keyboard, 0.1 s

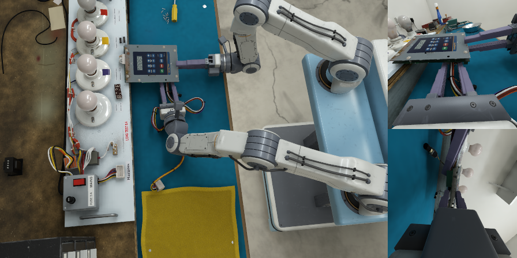R -24 1088 564, -100 2 -5, -1 -99 -13, 17. L -68 1114 510, -19 21 96, 98 13 17, 25. Camera 2021, 2 96 29, 100 -2 0

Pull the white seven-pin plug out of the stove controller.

R> r1 x17 L> f1 x25
